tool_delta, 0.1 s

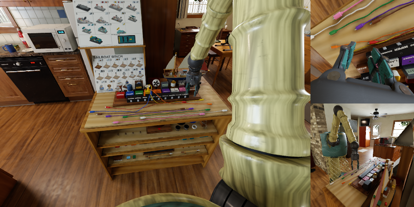R 252 489 725, 12 98 14, -84 2 55, 46. Base. Head -29 39. Camera 619, 0 64 77, 100 0 0

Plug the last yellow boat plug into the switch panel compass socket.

R489462516496501482500 B500500500
